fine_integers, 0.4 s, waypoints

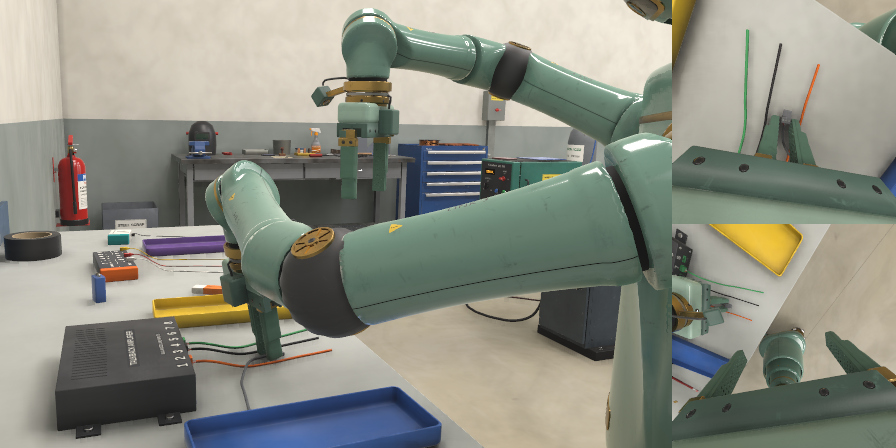R 509 -124 1082, 0 0 -100, 0 -100 0, 110. L 578 39 876, -9 -16 -98, -86 51 0, 15. Camera 173 727 1179, 40 -90 -17, -91 -41 2
50895,-12402,108163,31414,4,-23,11000,57764,3889,87557,14765,-25928,1364,1505

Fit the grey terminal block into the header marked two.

50867,-12391,108162,31414,15,-18,11000,57803,3960,87397,14602,-26039,1372,5
